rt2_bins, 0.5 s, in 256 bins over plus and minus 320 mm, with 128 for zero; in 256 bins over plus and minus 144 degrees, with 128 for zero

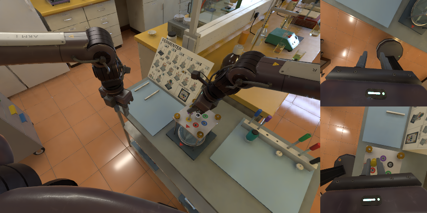R 536 11 259, 10 41 -91, 97 -23 0, 16. L 430 279 271, 0 0 -100, -19 -98 0, 37. Base. Camera 129 24 750, 60 18 -78, 29 -96 0

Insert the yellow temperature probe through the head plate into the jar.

0 128 128 108 128 128 128 254 128 128 128 128 128 128 168 128 128 128
